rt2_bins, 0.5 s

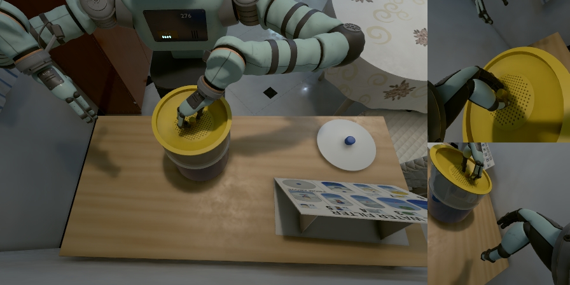R 440 -200 340, 0 0 -100, 75 66 0, 67, tips 13 -1 104, 18 79 105, 3 79 105. L 439 62 272, -2 -5 -100, -57 82 -2, 25, tips 12 -21 104, 17 -58 106, 3 -57 105. Base. Camera 734 145 783, -41 -4 -91, -2 100 -4

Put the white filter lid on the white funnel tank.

0 128 128 128 128 128 128 44 128 128 128 128 128 128 128 128 128 132 142 170 128 128 140 156 128 132 128 128 125 129 128 124 129 128 128 128
